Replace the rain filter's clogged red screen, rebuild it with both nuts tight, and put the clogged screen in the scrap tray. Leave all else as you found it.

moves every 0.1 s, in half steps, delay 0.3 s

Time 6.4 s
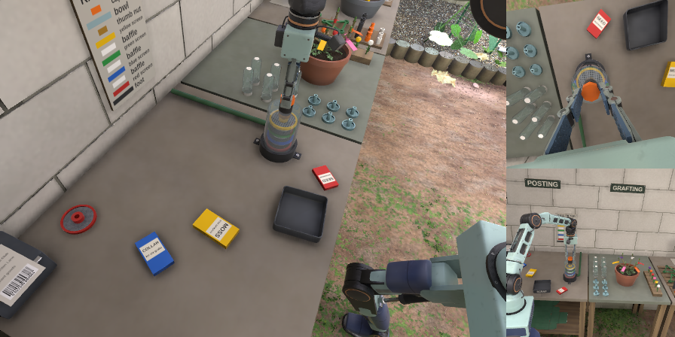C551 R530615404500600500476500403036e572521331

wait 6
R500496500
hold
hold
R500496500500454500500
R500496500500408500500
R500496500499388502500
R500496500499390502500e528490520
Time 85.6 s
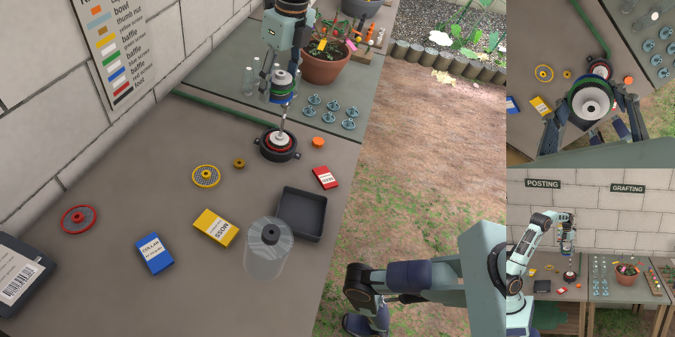C551 R519608398500600499571500570076e583519342

R405542444501482502500
R409542445499482502500
R421550454500484500500
R437556464500486500500
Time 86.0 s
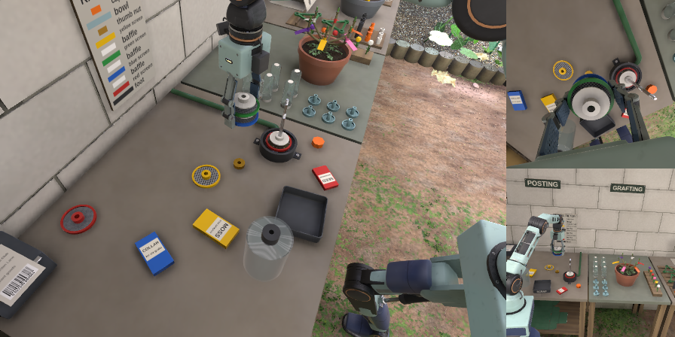C551 R498617386501600500561500579076e570529340

R461558477499492502500
R478560488499496502500
R491560495
R497564497
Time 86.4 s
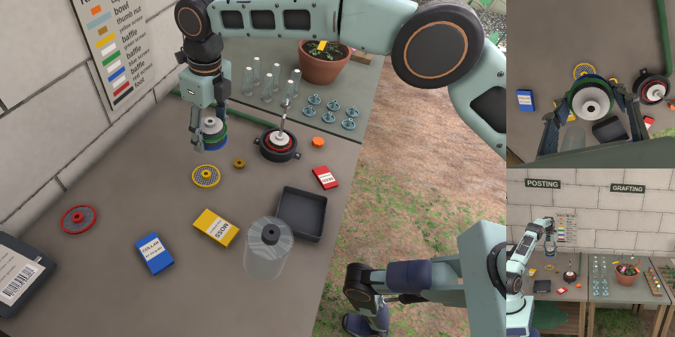C551 R481628376502600500551499586076e558544337

R500566500
R500564500
R500562500
R500554500
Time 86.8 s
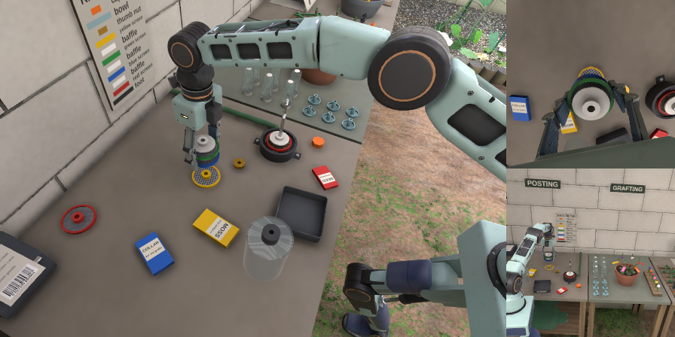C551 R478642374501600499549500587076e554551337

R502542501
R500526500
R500510500
hold
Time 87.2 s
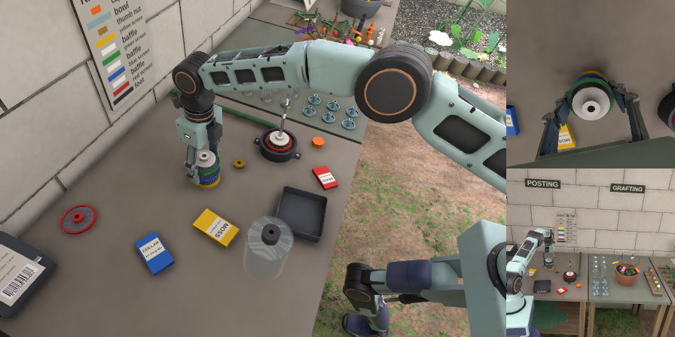C551 R478655374501600499549500587076e553558338

hold
R500502500500500500516
hold
R500500500
hold
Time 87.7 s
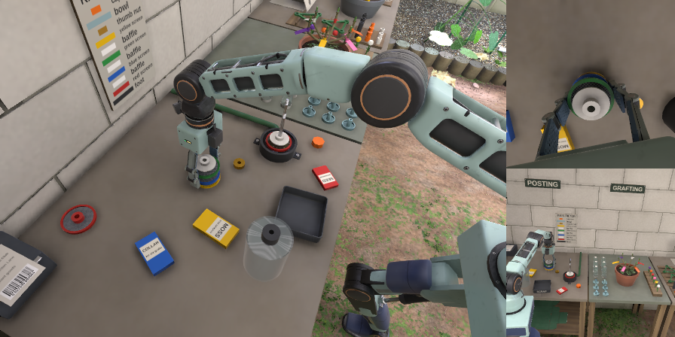C551 R478658374501600500549500587076e552559338

hold
hold
hold
hold
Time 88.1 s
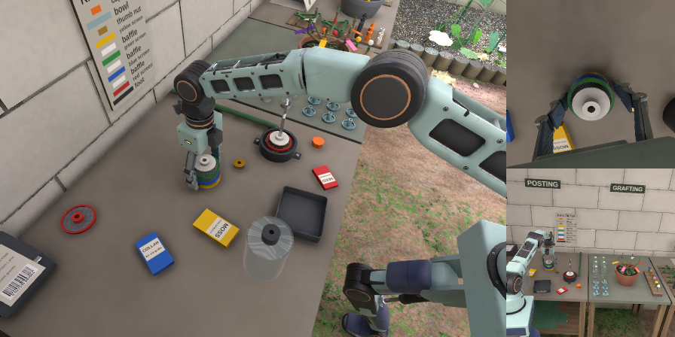C551 R478658374501600500549500587092e552559338

R500474500
R500448500
R500426500
R502418501500500500497
R507412504501502502497
R518412511503504505489
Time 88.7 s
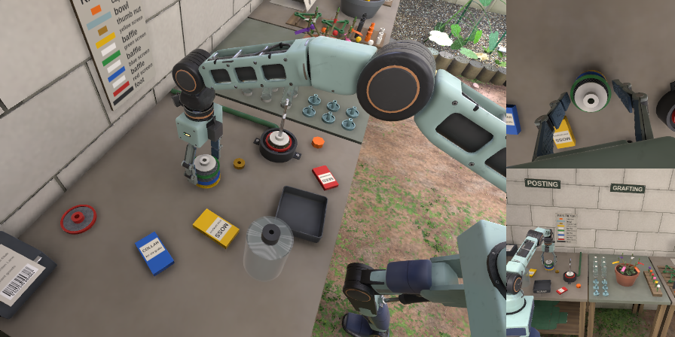C551 R478651374501600500549500587092e553556337

R543424526506508510500e558408507
R568434539508512515487
R586440548511516520500
R594442552515518521485
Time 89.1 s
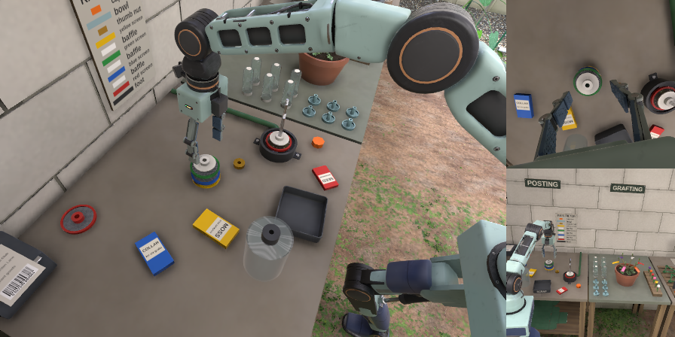C551 R481632376497600502551500586081e558543336

R596448551516518519500
R594448550516518519485
R596448553516518519500
R594450552516518517487
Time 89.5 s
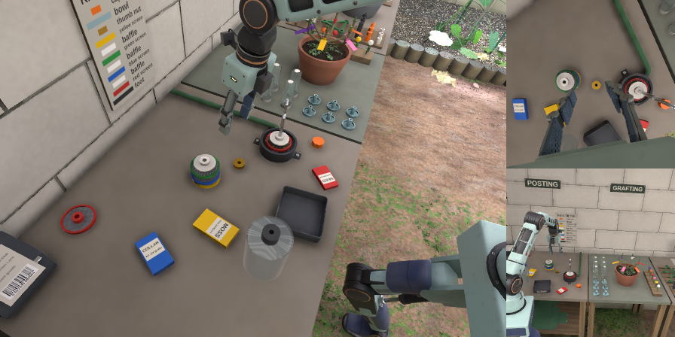C551 R500619387483598513561500579061e578518335

R590462551517518515500
R577482544515516512495
R552518530510510509500
R529548516505506503500
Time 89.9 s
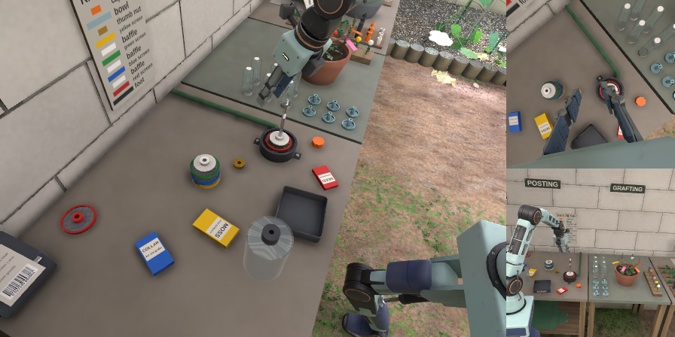C551 R520607398472592529572500570042e596503328

R511564505502502501500
R502568501
R500568500
R498566499
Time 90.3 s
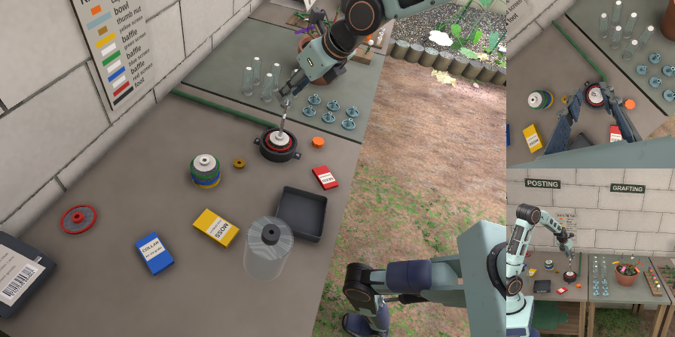C551 R530613404469588536576500565039e602500326

R500564500
R501560498
R502544501
R500528500
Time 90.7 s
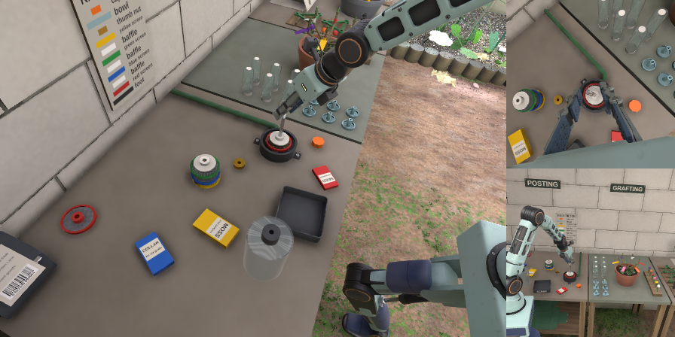C551 R530628404469588537576500565039e596505331

R500512500
hold
hold
R500518500
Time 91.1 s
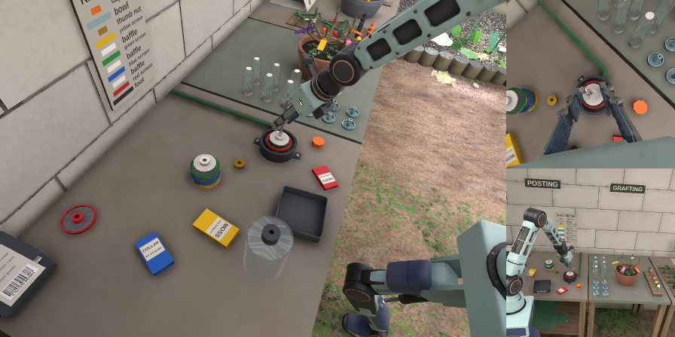C551 R530636404469588537576500565039e592509335

R500536500
R500542500
R498538499
R498528499
